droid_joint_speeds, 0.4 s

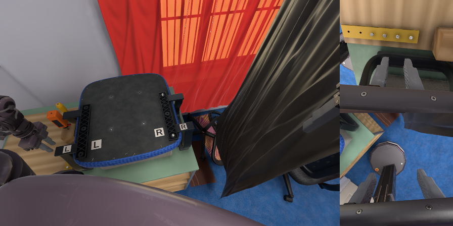R joints 5 141 35 131 -69 60 -12, 323 -217 607, 0 0 -100, -17 -99 0, 69. L joints 73 95 -116 74 -53 20 9, 227 628 178, -4 -16 -99, 89 45 -11, 26. Torso joints 925. Base. Head 17 55. Camera 123 24 845, 55 17 -82, 29 -96 0

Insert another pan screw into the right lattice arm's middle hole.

[-0.01, 0.01, 0.00, -0.01, 0.00, 0.00, 0.00, 0.37, -0.43, -0.16, -0.51, 0.20, 1.11, -0.20, 0.45, 0.77, 0.000, 0.000, 0.000, 0.000, 0.00, 0.00]
